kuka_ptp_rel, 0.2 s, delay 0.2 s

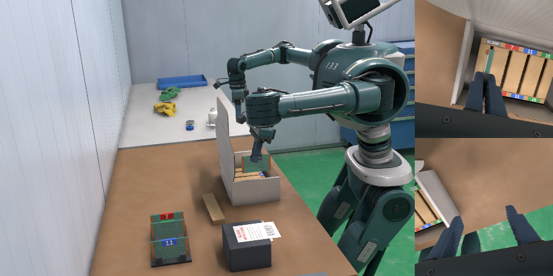R joints 94 68 -95 116 91 -88 48, 401 -296 198, 0 1 -100, 0 -100 -1, 64. L joints 90 18 -101 120 71 -87 114, 358 27 149, 25 6 -97, 17 -98 -1, 5. Torso joints 431. Base. Camera 431 1281 687, 6 -94 -34, -100 -4 -6

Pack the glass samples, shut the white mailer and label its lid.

L: GRIP(0.0)
